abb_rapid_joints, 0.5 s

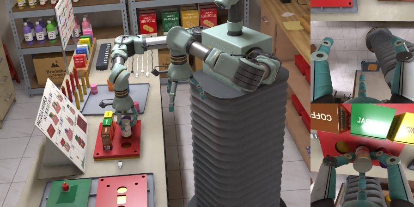R joints 90 34 -95 97 -123 102 -6, 517 -166 89, 0 0 -100, -79 -61 0, 38, tips 0 -27 146, 25 14 146, -23 13 146. L joints 115 37 -84 108 -111 130 -62, 422 163 329, 0 0 -100, 0 -100 0, 142, tips 0 82 147, 71 -41 147, -71 -41 147. Torso joints 373. Base. Camera 1207 1390 1124, -42 -77 -49, -85 52 -8
T_ROB_R: MoveAbsJ [89.9,34.5,-95.3,97.2,-122.6,101.7,-6.2], vmax, fine, tool0;
T_ROB_R: g_MoveTo 38.2;
T_ROB_R: Set_thumb [0.0,-26.8,146.0];
T_ROB_R: Set_index [24.6,14.4,146.4];
T_ROB_R: Set_middle [-22.7,13.0,146.4];
T_ROB_L: MoveAbsJ [114.7,37.1,-83.6,107.6,-111.4,130.2,-62.4], vmax, fine, tool0;
T_ROB_L: g_MoveTo 142.1;
T_ROB_L: Set_thumb [0.0,82.0,146.6];
T_ROB_L: Set_index [71.1,-41.0,146.5];
T_ROB_L: Set_middle [-71.1,-41.0,146.5];
Set_torso [373.2];
Set_base [0.0,0.0,0.0];

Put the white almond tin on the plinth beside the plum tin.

T_ROB_R: MoveAbsJ [88.4,34.3,-95.6,96.7,-123.3,100.4,-5.7], vmax, fine, tool0;
T_ROB_R: g_MoveTo 23.3;
T_ROB_R: Set_thumb [0.0,-17.1,142.2];
T_ROB_R: Set_index [9.7,6.3,140.4];
T_ROB_R: Set_middle [-9.0,5.8,140.9];
